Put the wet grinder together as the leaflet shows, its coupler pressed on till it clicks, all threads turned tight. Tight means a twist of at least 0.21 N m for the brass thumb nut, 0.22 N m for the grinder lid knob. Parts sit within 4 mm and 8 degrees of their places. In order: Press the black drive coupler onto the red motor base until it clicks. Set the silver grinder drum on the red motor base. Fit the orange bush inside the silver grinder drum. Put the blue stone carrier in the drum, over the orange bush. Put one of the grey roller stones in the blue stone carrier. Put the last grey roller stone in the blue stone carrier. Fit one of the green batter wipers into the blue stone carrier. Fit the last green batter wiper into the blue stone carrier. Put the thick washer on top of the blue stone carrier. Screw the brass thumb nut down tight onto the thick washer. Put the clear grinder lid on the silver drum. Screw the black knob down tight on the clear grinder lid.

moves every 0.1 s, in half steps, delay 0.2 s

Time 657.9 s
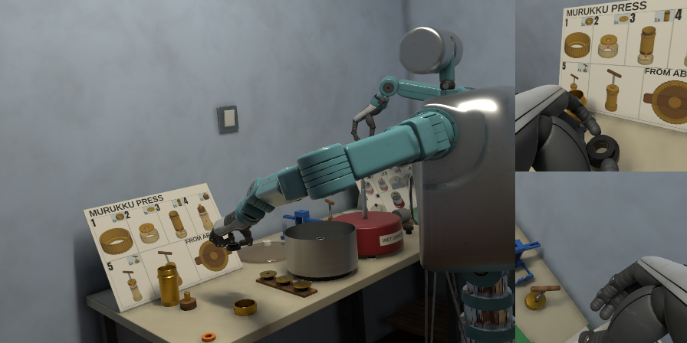C508 R598552749500600500417500556026t515527624i521567625m504567625e683524711 L479596591507584554599501487021t517478607i517430608m506455563e529539497

L580464572500520500500
L579464574499520498500
L578468575499520498500
L578468575500520500500
L579468574502520499500e472490555
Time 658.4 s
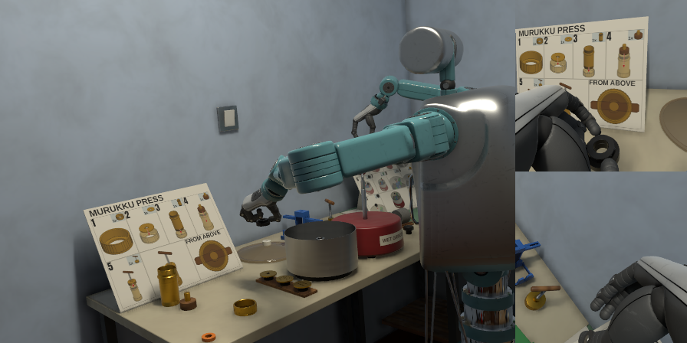C508 R598552749500600500417500556026t515527624i521567625m504567625e683523711 L500587610516584552595500470021t517478607i517430608m506455563e524539505

L581468573502520499500
L581468573500520500500
L581466573500520500500
L583466572500520500500
L584468571502520499500e484484583
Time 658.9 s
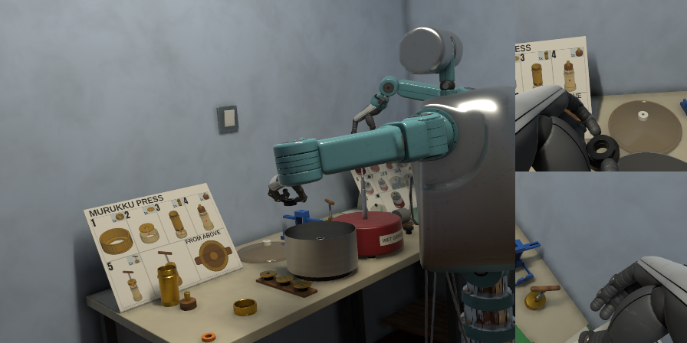C508 R598552749500600500417500556026t515527624i521567625m504567625e683524711 L521578629525584548589500453021t517478607i517430608m506455563e517537522

L583468569502520499500
L584468567500520500500
L587466564500518500500
L590468562500518500500e506478590
L592468561500520500500e512472589
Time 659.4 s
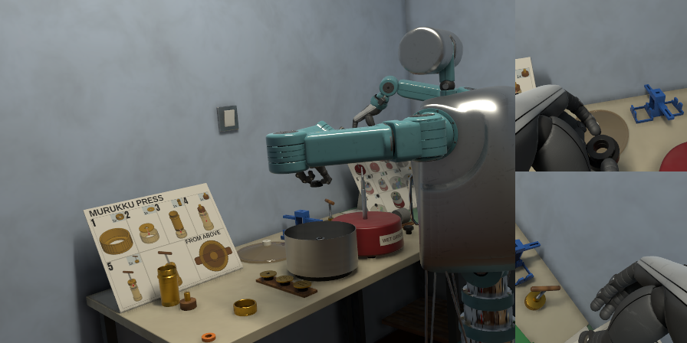C508 R598552749500600500417500556026t515527624i521567625m504567625e683524711 L544570646533584543579500439021t517478607i517430608m506455563e514533545

L591468559502520499500
L590468558502518499500
L581474552500516500500
L568482543500512500500
L546488529e519488545
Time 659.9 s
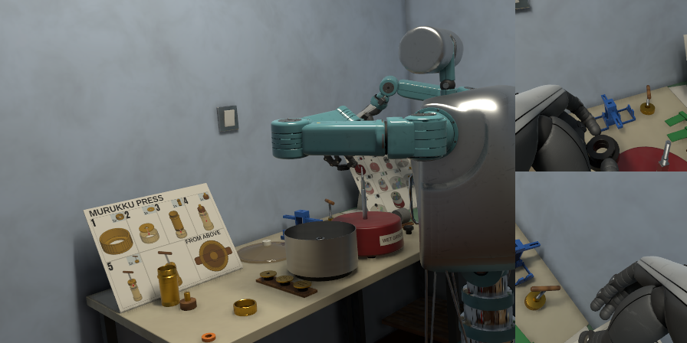C508 R598552749500600500417500556026t515527624i521567625m504567625e683523711 L567562661540584537568500427021t517478607i517430608m506455563e519527567

L521494513e508492519
Le502496503
hold
hold
hold
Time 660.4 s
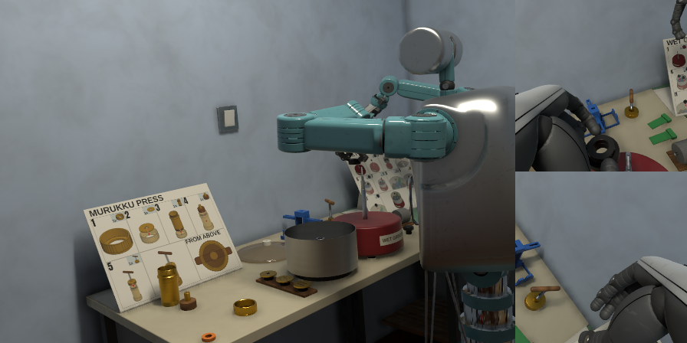C508 R598552749500600500417500556026t515527624i521567625m504567625e683524711 L573561665541584536566500425021t517478607i517430608m506455563e522526573

L500500500
L509502506
L524504518
L531514525
L527524523
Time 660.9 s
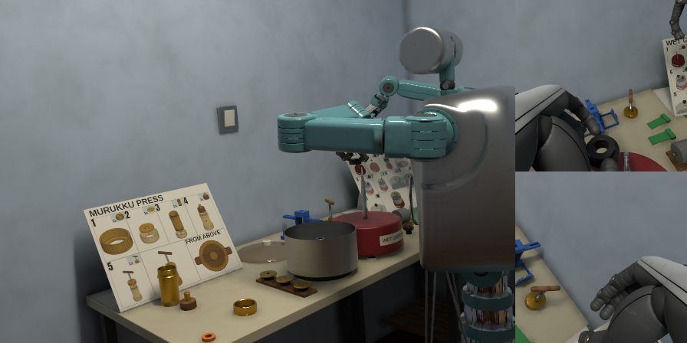C508 R598552749500600500417500556026t515527624i521567625m504567625e683524711 L575561666541584536566500425021t517478607i517430608m506455563e523526575

L517540515
L507554507
L501556502e503530505
L500544500
L500532500
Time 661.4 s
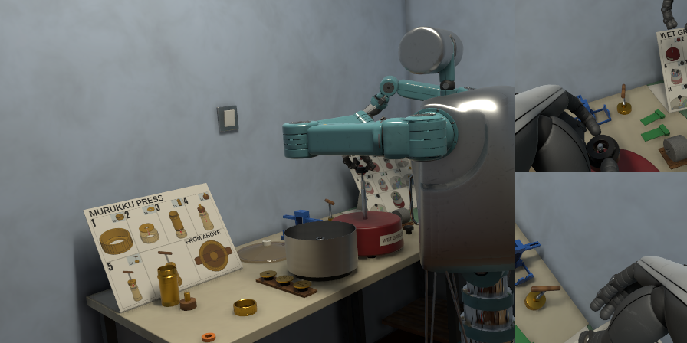C508 R598552749500600500417500556026t515527624i521567625m504567625e683524711 L579572670541584536566500425021t517478607i517430608m506455563e525533580

L500528500
L499520498
hold
L500502500
hold
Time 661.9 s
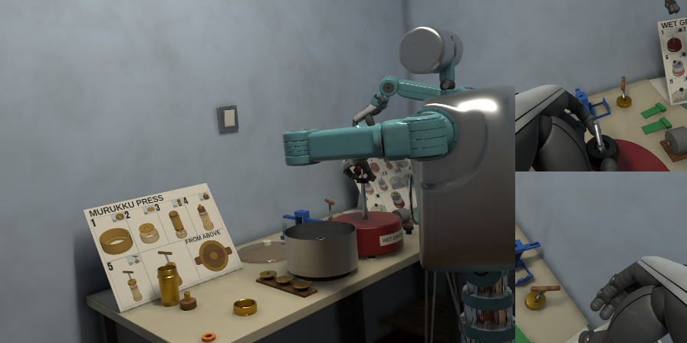C508 R598552749500600500417500556026t515527624i521567625m504567625e683523711 L579578670541584537566500425020t517478607i517431608m506455563e525536580

hold
L500528500t501487495i502514493
L500556500t502479491i504521488m500500501
L498582501t502474489i505525485e504548499
L501588502t502474488e507550500
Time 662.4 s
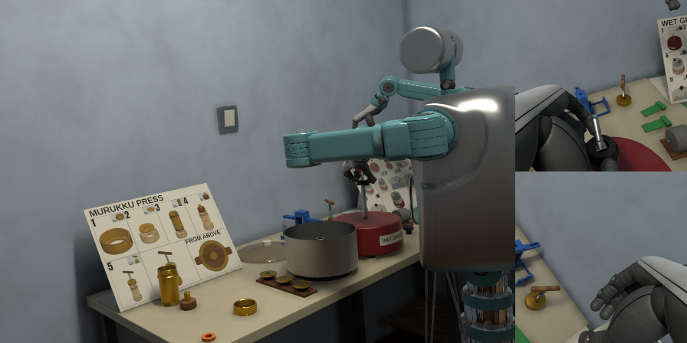C508 R598552749500600500417500556026t515527624i521567625m504567625e683523711 L579583670541584536566500425020t517478607i517431608m506455563e526540580

L500588500t502472488i505526485m500500499
L501578502t502472487
L501560502
L501540502
L501528502
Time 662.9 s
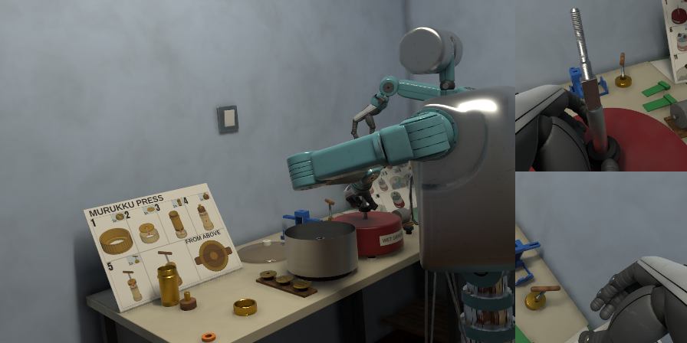C508 R598552749500600500417500556026t515527624i521567625m504567625e683524711 L579603670541584537566500425020t516478608i519431608m506455563e528553579

L501522502e504508502
L501522502
L501526502
L501532502498500501500
L501538502
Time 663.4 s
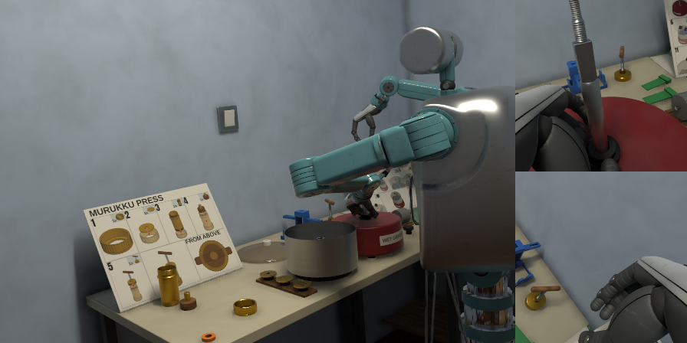C508 R598552748500600500417500556026t515527624i521567625m504567625e683524711 L579608670541583537566501425020t517478607i519431608m506455563e528556579

L501538502
hold
hold
hold
L502524503
L502512503
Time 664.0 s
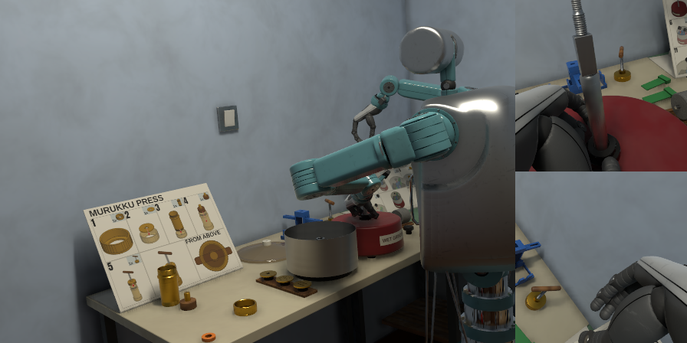C508 R598552748500600500417500556026t515527624i521567625m504567625e683524711 L579608670541583538566502425021t519479606i520431607m506455563e528557578

L502502503
L502494503e500488507
L502492503
hold
hold
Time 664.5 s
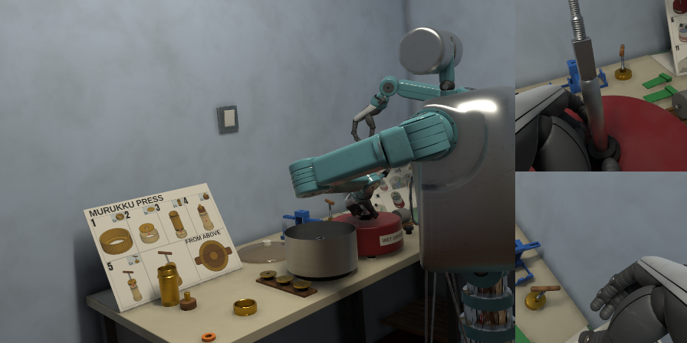C508 R598552749500600500417500556026t515527624i521567625m504567625e683524711 L579608670541584536566500425020t517479608i519431609m506455563e528555579

R488508479500494500500 Lt501485494i501514493
R472518456500484500500 Lt501500500i500501500
R462524441500474500500 L501494502t500501500i500499500
R460524433500466500500 L500490500t501502500i501498500
R458526432500460500500 L490474492t500503500i500497500
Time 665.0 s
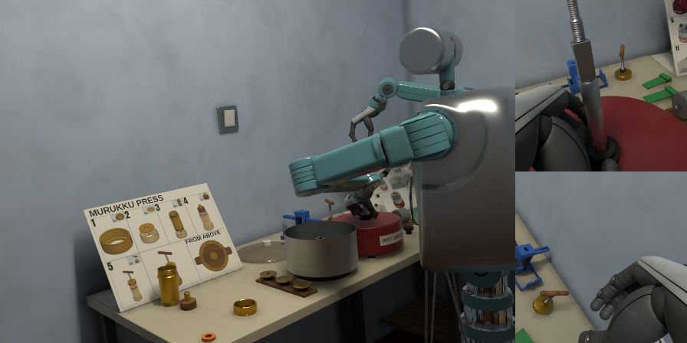C508 R593555741500600500412500548026t515527624i521567625m504567625e682524712 L579607670541584536566500425021t517479608i518431609m506455563e528555579

R457526430500460500500 L480456482t500496498i499502499m500501512
R457526430498460501500 L469446468497506502500i499504498m500501511
R457526430498460501500e473490506 L463446460496514505500t500488496i500511496m500500507e464436457
R458526432498460501500 L456452450492522510500t500496500i499501500m500499503
R457526430500460500500 L452458443489528512500t500496499i500504499m500500501
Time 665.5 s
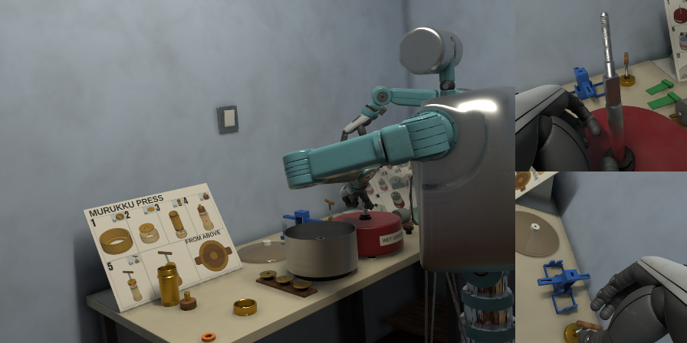C508 R582562723500600500401500514026t515527624i521567625m504567625e677523713 L573597664541585534563501422015t517475606i518434607m506457573e522546573

R459526429499460498500 L451462439488532515500t500502501i499496501m500500502
R460526430499460498500 L450464437491534516500e481420433
R462528429498460501500 L451472434491534516500
R462528429498460501500 L448478434492534517500
R463528428500460500500 L448486431492534517500
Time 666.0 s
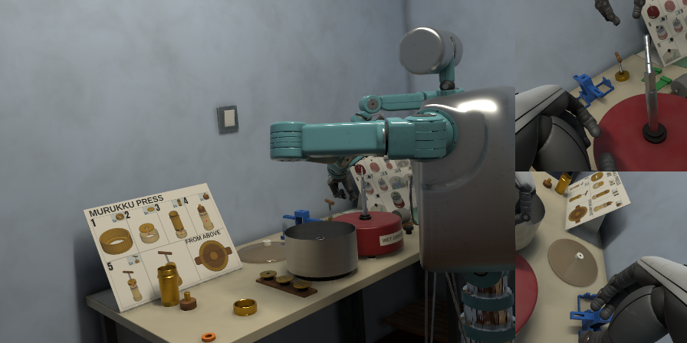C508 R571568705500600500402500478026t515527624i521567625m504567625e666522715 L561587647536592516539501408014t517473606i517433607m506456574e516526556

R463528428500460500500e443500502 L450492430494534516500
R463530428498460501500e441498499 L452498429495534518500
R465530430498460501500 L452504429496534519500
R466530429500462500500 L452512429496536519500
R466530429500462500500 L452518429498536518500
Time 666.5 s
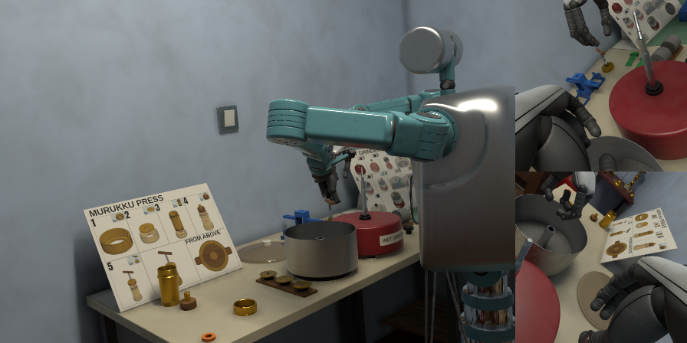C508 R562576686500600500417500445026t515527624i521567625m504567625e650522715 L547585629523597503511501401014t517474606i517433607m506456574e516517537

R463530428500460500500 L452522429499534520500
R466530429500460500500 L453526430501534519500
R468530428500460500500e425518478 L456530431501534519500
R466530429498460501500e424518474 L456532435502532518500e514524442
R466532429498460501500 L462532444503526515500
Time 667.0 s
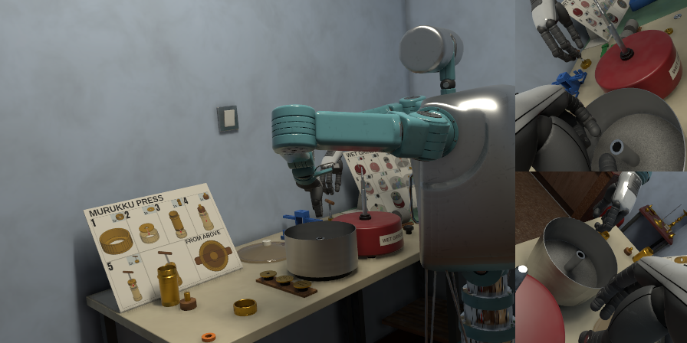C508 R553584668500600500441500419026t515527624i521567625m504567625e631527712 L534592610507600499481500402014t517474606i517433607m506456574e518522519

R468532432500464500500 L469528458501516509500
R472532441500472500500 L483518475501508504500
R477528452500482500500
R486516473501490502500
R496506491
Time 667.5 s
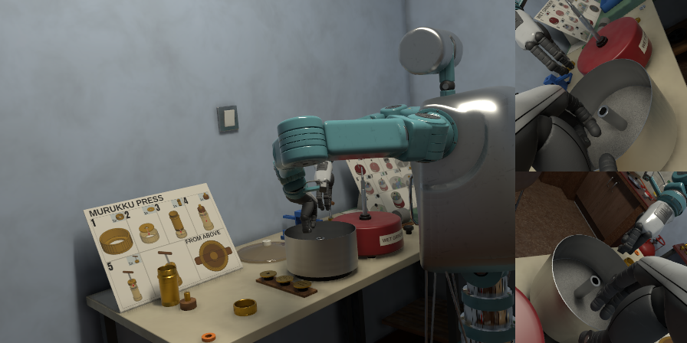C508 R545592651501600500466500406026t515527624i521567625m504567625e614534703 L528597601500600500468500405014t517474606i517433607m506456574e521527511

L500500500
hold
hold
R498520497 L500520500
R497540492497502499500e494516494 L499540498
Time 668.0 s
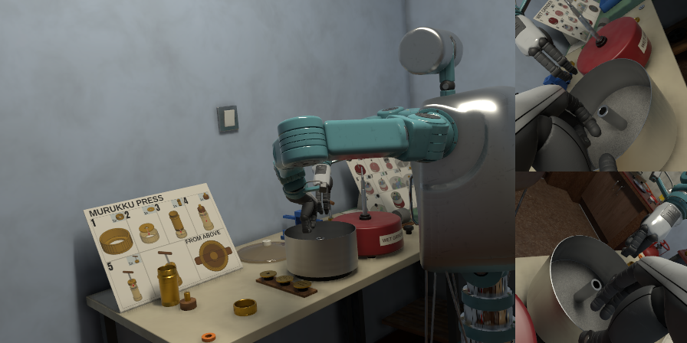C508 R545593650500600500468500405026t515527624i521567625m504567625e613534702 L528597601500600500468500405014t517474606i517433607m506456574e521527511

R498548494 L499548498
R499544498 L500544500
R500544500 L502542499
R500540500 L500540500
R500524500 L498524501
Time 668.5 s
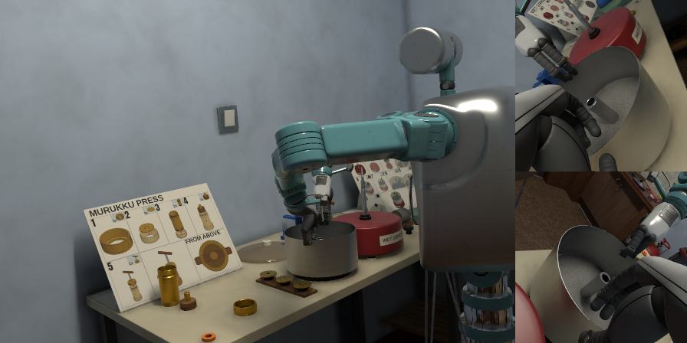C508 R544603649500600499467499406026t515527624i521567625m504567625e612540701 L528608601500600500468500405014t517474606i517433607m506456574e519531514

L498516497
R499500498
Rt500503500i500497500m500497500 Lt500497500i500502500
Rt500506500i500495500m500495500 L499504496t501495500i501504500
Ri500495500m500495500
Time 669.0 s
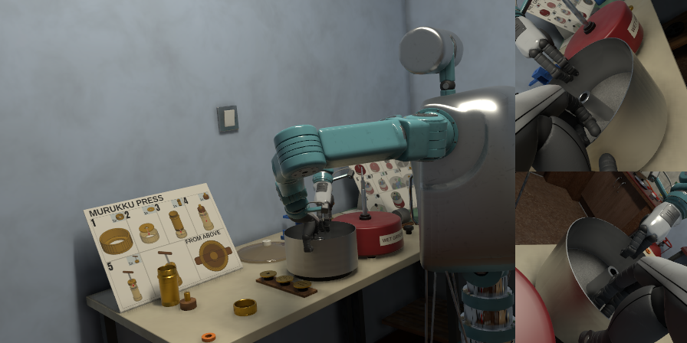C508 R544606649500600499467499406025t515527624i521567625m504567625e612542701 L528611602499600500468500405014t517473606i517433607m506456573e519532515

Rt500505500i500494500m500495500 Li500504500
Rt500505500i500494500m500495500 Li500504500
Rt500505500i500494500m500495500 Lt500499500i500504500
Rt500505500i500494500m500494500 Lt500498500i501505500
Rt500505500i500494500m500494500 Lt500497500i501505500
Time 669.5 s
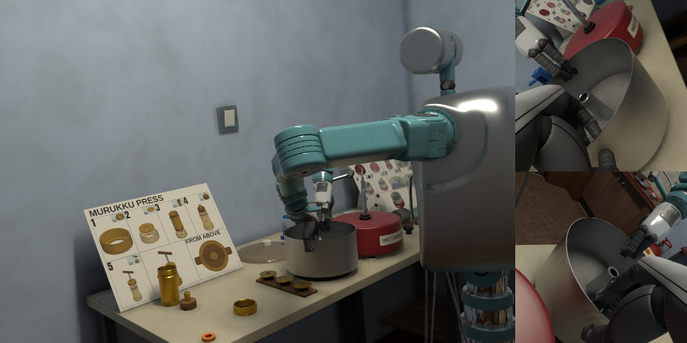C508 R544606649500600499467499406008t515535625i521558626m504559626e612541701 L528611602499600500468500405006t518468606i518439607m506455573e519532515

Rt500505500i500494500m500494500 Lt500497500i501505500
Rt500505500m500499500 Lt500502500i500505500
Rt500505498i500495498m500497498 Li500505500
Rt501515494i499489495m500494497 Li500505500
Rt503523489i498484492m501491495 Lt500496499i500502499m500501500
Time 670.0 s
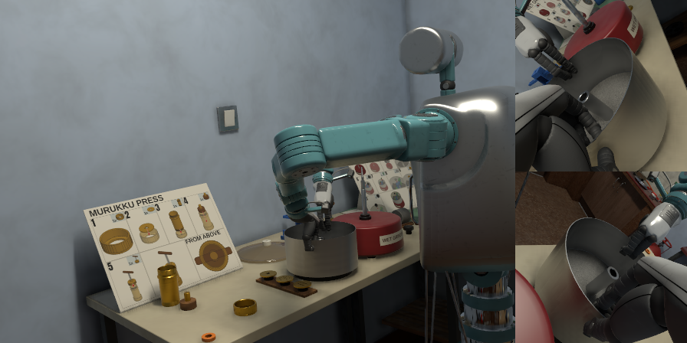C508 R544606649500600499467499406000t515540625i521553626m504554626e612541701 L528611602499600500468500405003t518468607i519446608m506455573e519532515

Rt503524488i498483491m501491495 Lt500490496i501506496m500501498
Rt503525489i499482492m501490495 Lt501485493i502510493m500500497
Rt503524489 Lt501485493i502510493m500500497
Lt502485493i502509495m500500497
R500500500 Lm500500497
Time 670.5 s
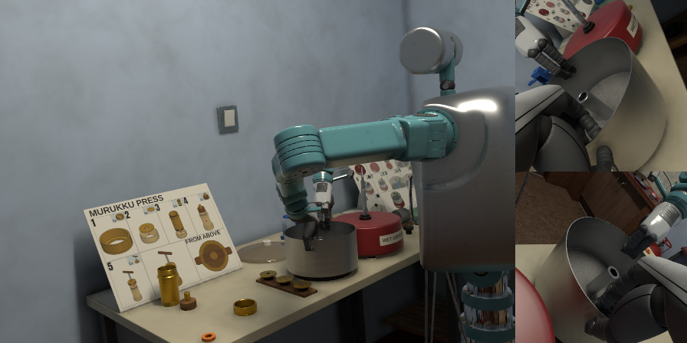C508 R544607649500600499467499406000t515541624i520552625m505553625e612542701 L528611601499600500467499405000t518465606i520451605m506453572e519532515

Lm500500497
Lt502486492i502510494m500500497
Lm500500497
hold
hold
R499500498
hold
R498500497
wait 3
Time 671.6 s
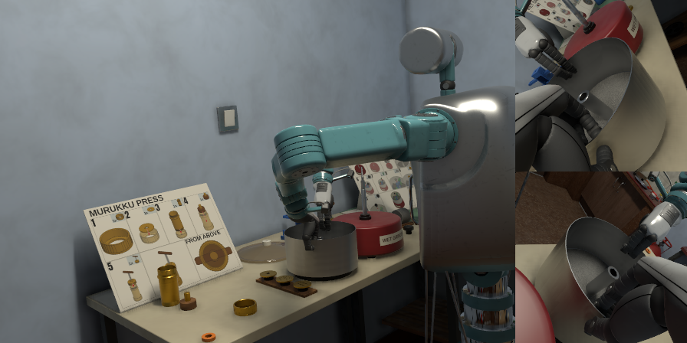C508 R544607649500600499467499406000t515541624i520551625m505553625e612542701 L528611601499600500468500405000t518464606i520451606m506452569e519532515

R499478498 L499482496
R499454498 L498458497e505478487
R495428503501500502500 L497430502t502484491i503512491m500501498
R496414505e499450503 L497414507i503514489m500501498
R494400506e501446502 L497406507
R494396506e503450501 L494398509
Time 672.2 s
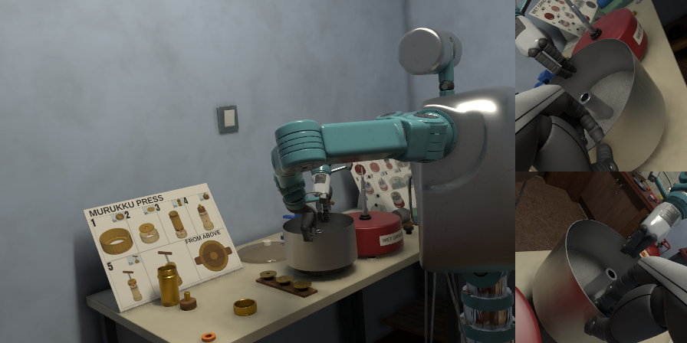C508 R543595650500600500467500405000t515541624i520551626m505553626e612535702 L527600601500600500468500405000t518462607i519450608m506453567e520527512

R494398509e502454499 L495398511i503514488m500501498
R496404512e503454498 L497402514
R501406516e507458500 L502406518
R506406523e510456500 L506406523t501485492m500501498
R513410530e517456503 L513410530
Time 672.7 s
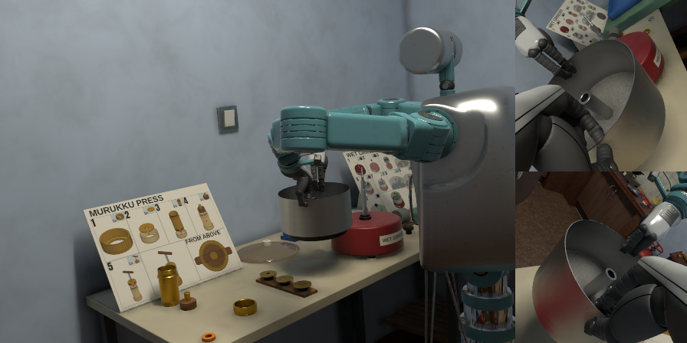C508 R542571653500600499467499405000t515541624i520551626m505553626e614524702 L526575604500600500468500405000t518462607i520450608m506454564e522519511

R517410536e521462505 L517412536
R524416542e524466508 L524416542
R529420546e528472510 L529422546
R534426550 L534426550
R538430552e533472509 L539430554t501486491i504515487
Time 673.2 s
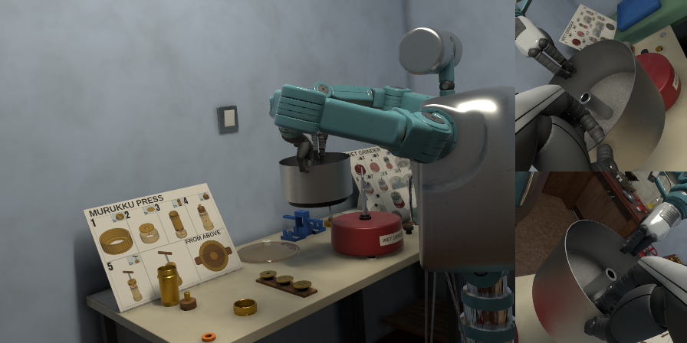C508 R547550662500600499467499405000t515541624i520551626m505553626e619515704 L531554614500600500468500405000t518462607i519450608m506455563e522508520

R544436555e537472511 L544436555
R551442555e541478514 L550442556
R559450554e550486517 L559450554
R566460552e554494519 L566462552
R571470548e562500521 L572470550
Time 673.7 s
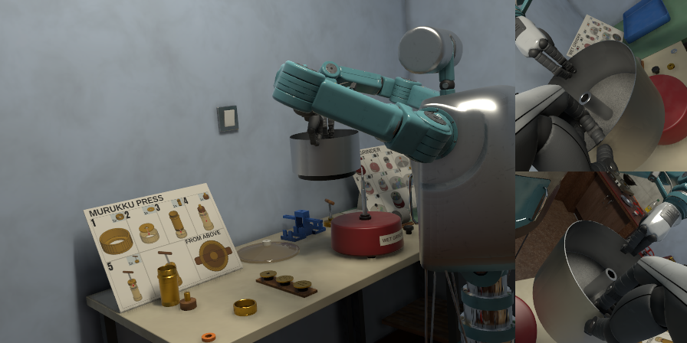C508 R559535676500600499467499406000t515541624i520551626m505553626e630510707 L542540628500600500468500405000t518462607i519450608m506455563e524497535

R577480547e565508521 L577480547
R581488544e571510519 L579488545
R580492543e569512516 L578494544
R571498537e561512512 L571498537
R556498530e551510507 L558500528
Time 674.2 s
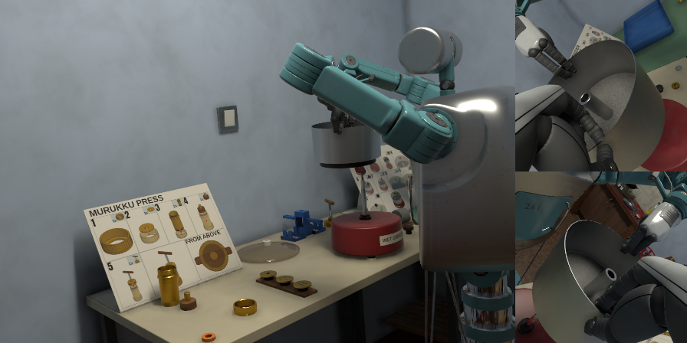C508 R579532689499600499467499406000t515541624i520551626m505553626e648512713 L562536641500600500468500405000t518462607i519450608m506455563e530488550

R532498515e528504503 L533498516
L511496505
R501494497
hold
hold
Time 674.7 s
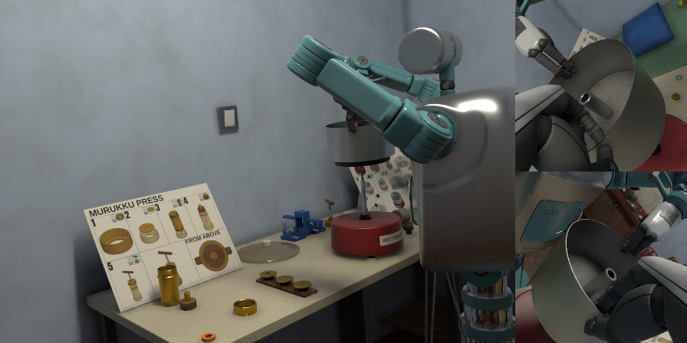C508 R586532693500600499467499405000t515541624i520551626m505553626e654514714 L570537645500600500468500405000t518462607i519450608m506455563e534485556

R501514497 L503510498
R501536497 L501528497
R501554497 L501548497e496508508
R501562497 L500560500e499506513
R502562499 L502562499t500486492i504515486e497508514
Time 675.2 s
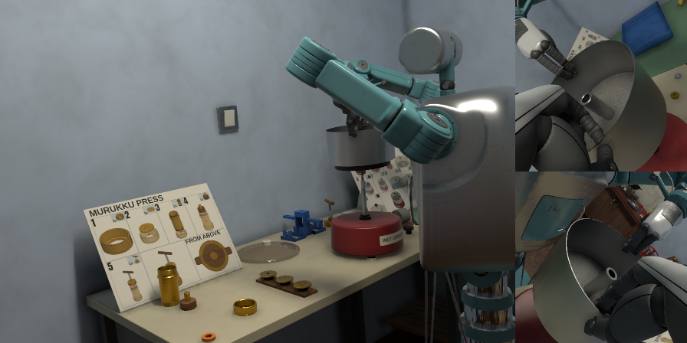C508 R586539693500600499467499406000t515541624i520551625m505553625e656517715 L570543645500600500468500405000t518462608i519450608m506455563e533486556

R502556499 L502556499e496512515
R501542497 L502542499e499508513
R501530497 L501530497e500506510
R502520499 L501520497e503500508
R503516498 L503518498e501502509
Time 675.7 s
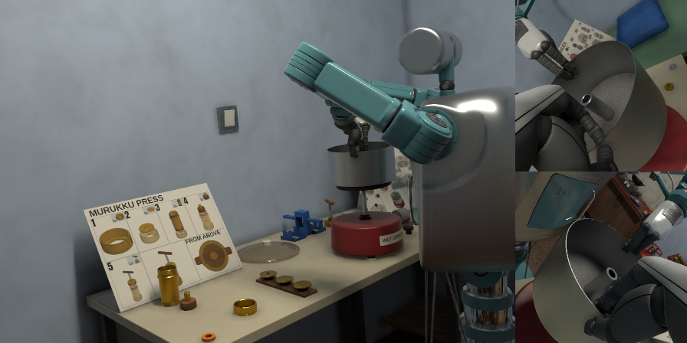C508 R586554693500600499467499405000t515541624i520551625m505553625e659522716 L570557645500600500468500405000t518463608i519451608m506455563e532488559

R502508499 L502510499e502500506
Le501500502
hold
hold
hold
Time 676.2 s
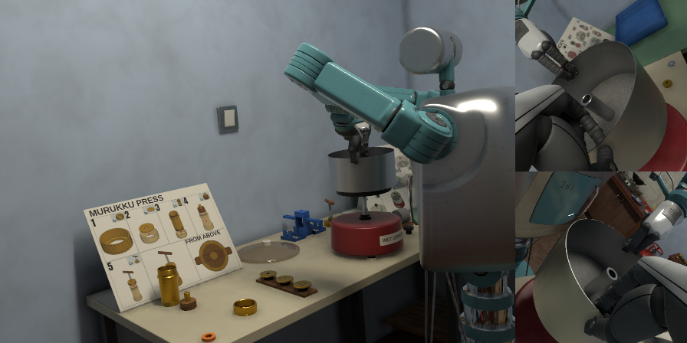C508 R586557693500600499467499405000t515541624i520551626m505553625e660523716 L570560645500600500468500405000t518463608i519450608m506455563e532488560

hold
hold
R503494498 L503496498
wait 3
R500522500 L502522499
R502550499 L502550499e503506522
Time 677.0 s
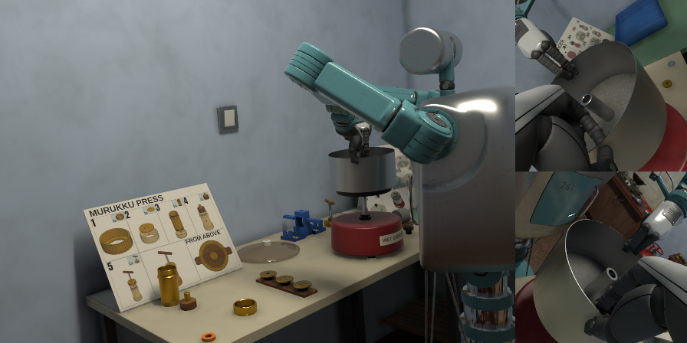C508 R587557693500600499467499405000t515541624i520551626m505553625e660523716 L570560645500600500468500405000t518463608i519450608m506455563e532488560

R502570499 L502572499e507506532
R502572499 L502576499e502518535
R502570499 L502572499e487538531
R502560499i499484492 L501562497e476552521
R501544497 L502548496e478546515
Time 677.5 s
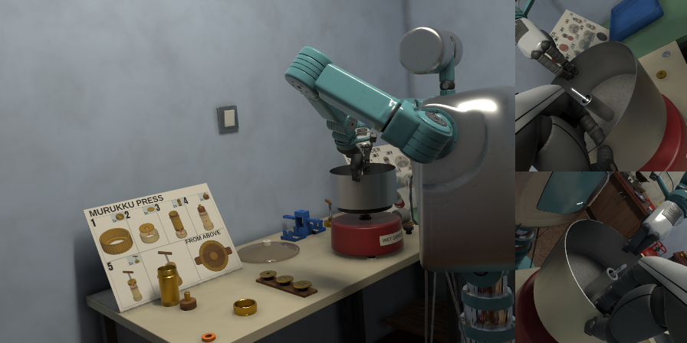C508 R587574693500600499467499406000t515541624i520551626m505553625e661529716 L570577645500600500468500405000t518463608i520451607m506455563e531493567

R501528497 L502532496e490532514
R503514498i498486494 L502518496e496516508
L501512494i503514489e499508506
Ri497488495 L500512493497500499500e501504504
Rt502526488i495490495
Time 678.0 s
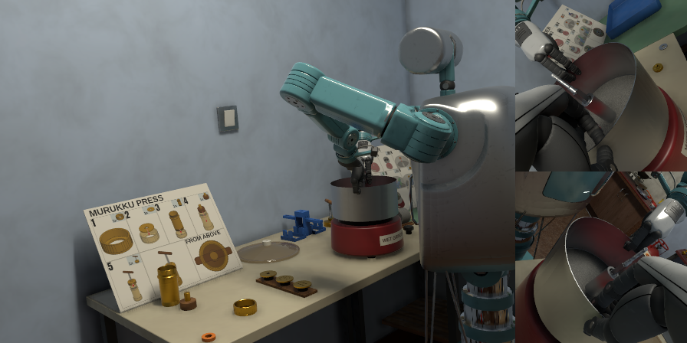C508 R586581693499600500467499406000t516540624i525551625m505552625e662532716 L570583645500600501468501405000t518463608i520450606m506455563e528499569

R502498496
Rt503526488i496488495m499492496
R499504496t502514495i499494498m500496498 L501516494t500492496i501508495
Rt501500500i501500500m501500500 Lt500501500i500501500
Rt500499500i501501500m501501500 Li500499500
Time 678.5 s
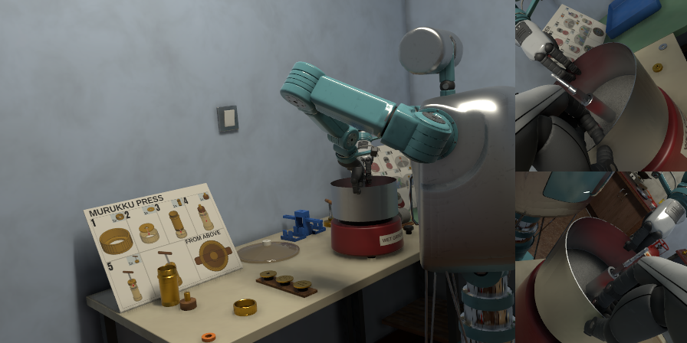C508 R587581693500600500467499406000t515540624i522551625m504552625e662532716 L570583645500600500468500405000t517463607i520451606m506455563e529499569

Rt500499500i501502500m500502500 Lt501502500i500498500
Rt500499500i501503500m500503500 Lt500502500
Rt500499499i501503500m500503500 Lt500503500i499497500
R502500499t500492499i500510500m500509500 Lt500508501i498488501m500500502
Rt500489499i499511500m500510500 Lt500509500i497484500m500503506
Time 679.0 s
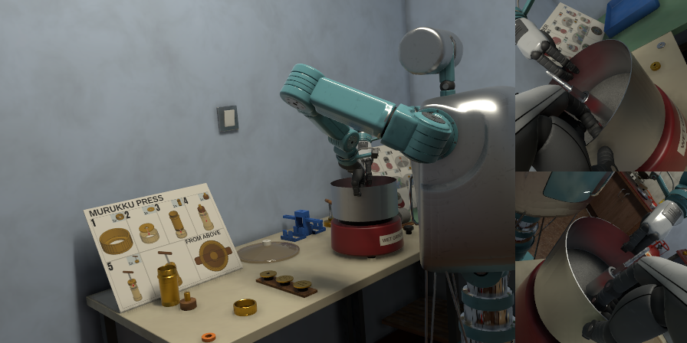C508 R587582692500600500467500406004t515536625i524554625m505555625e661532716 L570585645500600500468500405000t517466607i520448606m506455562e528500570

Rt500491500m499508500 Lt500505500i498489501m500502511
Rt500497500i498505500m499504500 Lt500500499m500501510
Ri498502500 Lm500500510
Rt500502500 Lt500499499m500499509
Ri499500500 Lm500499510
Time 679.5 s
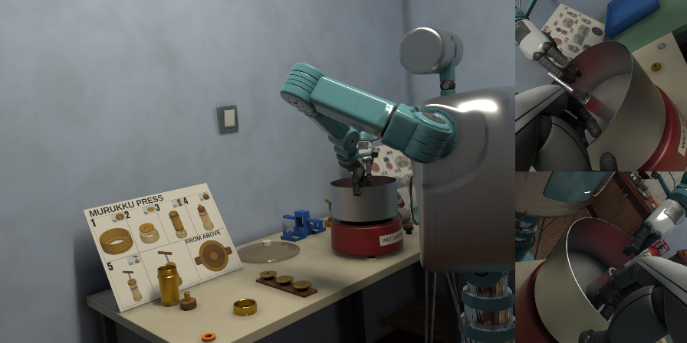C508 R587582692500600500467500405023t515527624i522565625m504565625e662532716 L570584645500600500468500405012t518472607i517434608m506457568e529499569

L497510499m499498511
R498486501 L497496499m499498512
R498462501 L497470499m499497512
R502444506e502476499 L484450494499498498500t499506501i499495500m500496510
R508442516 L460442484501492497500t499509500i499492500m500498500
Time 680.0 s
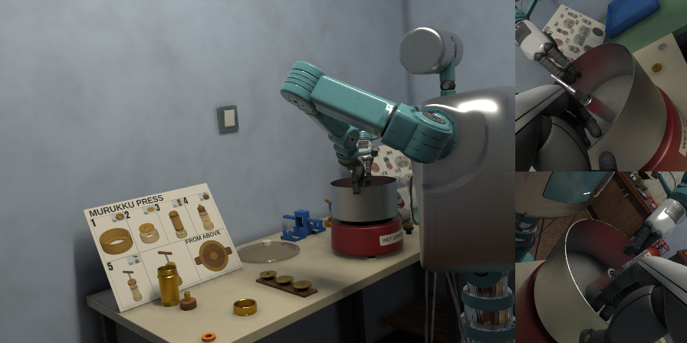C508 R587579692500600499467499405022t515528624i521565625m504565625e662531716 L570581644500600500468499405012t517472606i517434608m506457580e529497568

R518446534 L430450472499484498500m500499496
R525448555 L409460465498476497500m500500495e479500420
R535448573 L398464463499472496500m500500496e483504417
R541448581 L394464461499470496500m500502496e484508416
R538450585 L393470456499468496500e488514421
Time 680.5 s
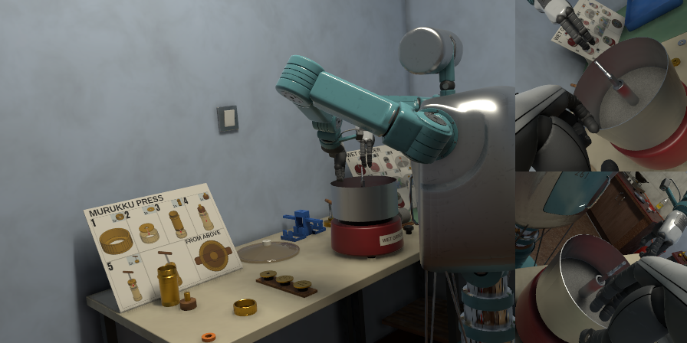C508 R592564703500600499467499406022t515528624i521565625m504565625e665527716 L552569638503600500483500401025t517480606i516426608m506455577e525495550

R535456587 L393480452499468496500e492516424
R529464582 L396492447499470496500e495520428
R524470568 L400502442499470496500e497522432
R516480545 L401514436499468496500e495538431
R506490520 L404520432501468497500e496546433
